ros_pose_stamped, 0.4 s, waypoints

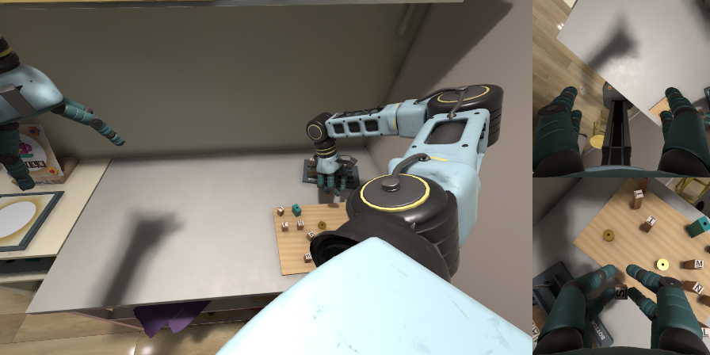R 228 -533 902, -47 2 -88, 4 100 0, 13, tips 19 -14 131, 19 14 131, -19 16 132, -19 -16 132. L 513 -31 1225, 0 0 -100, 0 -100 0, 112, tips 19 66 131, 19 -66 131, -19 -66 131, -19 66 131. Base. Camera 106 -60 1460, 44 -48 -76, -74 -68 0
right_pose: {position: {x: 0.2277, y: -0.5327, z: 0.9018}, orientation: {x: -0.021, y: -0.970, z: -0.007, w: 0.241}}
right_gripper: {position: 0.0126}
right_thumb: {thumb_x: 0.0186, thumb_y: -0.0145, thumb_z: 0.1311}
right_index: {index_x: 0.0186, index_y: 0.0143, index_z: 0.1310}
right_middle: {middle_x: -0.0186, middle_y: 0.0162, middle_z: 0.1318}
right_ring: {ring_x: -0.0186, ring_y: -0.0163, ring_z: 0.1316}
left_pose: {position: {x: 0.5133, y: -0.0308, z: 1.2251}, orientation: {x: -1.000, y: 0.000, z: 0.001, w: 0.001}}
left_gripper: {position: 0.1117}
left_thumb: {thumb_x: 0.0186, thumb_y: 0.0661, thumb_z: 0.1310}
left_index: {index_x: 0.0186, index_y: -0.0661, index_z: 0.1310}
left_middle: {middle_x: -0.0186, middle_y: -0.0661, middle_z: 0.1310}
left_ring: {ring_x: -0.0186, ring_y: 0.0661, ring_z: 0.1310}
base: {forward: 0.0000, left: 0.0000, turn_left: 0.000}

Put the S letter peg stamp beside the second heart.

right_pose: {position: {x: 0.2708, y: -0.6015, z: 0.9032}, orientation: {x: 0.158, y: -0.957, z: 0.040, w: 0.240}}
right_gripper: {position: 0.0135}
right_thumb: {thumb_x: 0.0186, thumb_y: -0.0148, thumb_z: 0.1312}
right_index: {index_x: 0.0186, index_y: 0.0153, index_z: 0.1315}
right_middle: {middle_x: -0.0186, middle_y: 0.0132, middle_z: 0.1307}
right_ring: {ring_x: -0.0186, ring_y: -0.0131, ring_z: 0.1309}
left_pose: {position: {x: 0.5130, y: -0.0311, z: 1.2243}, orientation: {x: -1.000, y: 0.000, z: 0.001, w: 0.001}}
base: {forward: 0.0001, left: 0.0000, turn_left: 0.000}
